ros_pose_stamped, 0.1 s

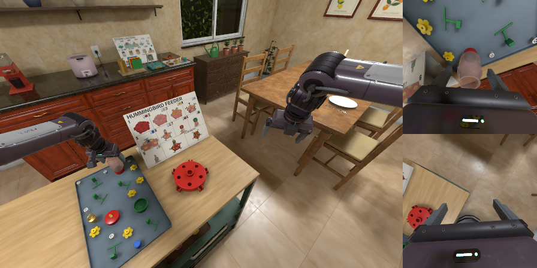R 549 -340 283, 27 -11 -96, -38 -92 0, 110. L 636 387 94, 24 0 -97, 0 100 0, 84. Base. Camera 141 -5 678, 75 -5 -66, -7 -100 0
right_pose: {position: {x: 0.5490, y: -0.3400, z: 0.2834}, orientation: {x: 0.970, y: -0.194, z: 0.145, w: 0.027}}
right_gripper: {position: 0.1100}
left_pose: {position: {x: 0.6360, y: 0.3875, z: 0.0944}, orientation: {x: 0.001, y: 0.993, z: 0.000, w: 0.122}}
left_gripper: {position: 0.0840}
base: {forward: 0.0000, left: 0.0000, turn_left: 0.000}

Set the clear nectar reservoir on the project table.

right_pose: {position: {x: 0.5491, y: -0.3402, z: 0.2832}, orientation: {x: 0.970, y: -0.194, z: 0.145, w: 0.026}}
left_pose: {position: {x: 0.6364, y: 0.3868, z: 0.0853}, orientation: {x: 0.000, y: 0.992, z: 0.000, w: 0.122}}
left_gripper: {position: 0.0540}
base: {forward: -0.0001, left: 0.0000, turn_left: 0.000}
